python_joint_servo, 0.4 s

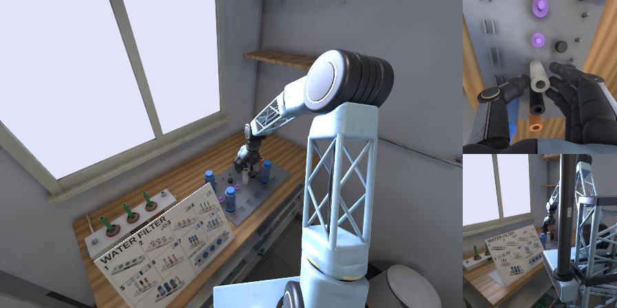R joints 15 32 21 109 -11 36 -29, 712 41 930, 10 9 -99, 75 65 13, 34, tips 0 -30 176, 30 26 178, 0 27 178, -30 23 178. Torso joints 475. Base. Camera 25 195 1636, 76 -8 -64, -10 -99 0
arm.servo_j([0.259, 0.559, 0.367, 1.895, -0.190, 0.623, -0.514])
arm.gripper.move(0.034)
arm.move_thumb(0.000, -0.030, 0.176)
arm.move_index(0.030, 0.026, 0.178)
arm.move_middle(0.000, 0.027, 0.178)
arm.move_ring(-0.030, 0.023, 0.178)
torso.move(0.475)
base.move(0.000, 0.000, 0.000)

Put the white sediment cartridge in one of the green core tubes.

arm.servo_j([0.261, 0.553, 0.369, 1.893, -0.188, 0.630, -0.515])
arm.gripper.move(0.018)
arm.move_thumb(0.000, -0.025, 0.175)
arm.move_index(0.030, 0.025, 0.178)
arm.move_middle(0.000, 0.023, 0.178)
arm.move_ring(-0.030, 0.022, 0.177)
